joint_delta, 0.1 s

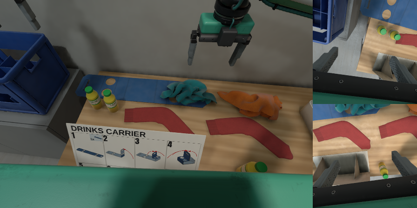R joints 103 41 -84 117 -74 98 -103, 479 -144 387, 0 0 -100, 0 -100 0, 110. L joints 134 62 -120 96 110 -98 30, 554 431 441, 0 0 -100, 0 -100 0, 110. Torso joints 703. Base. Camera 126 3 682, 56 2 -83, 3 -100 0

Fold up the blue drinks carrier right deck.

R487501493492483493493460 L475496511520499539480460 B500500500
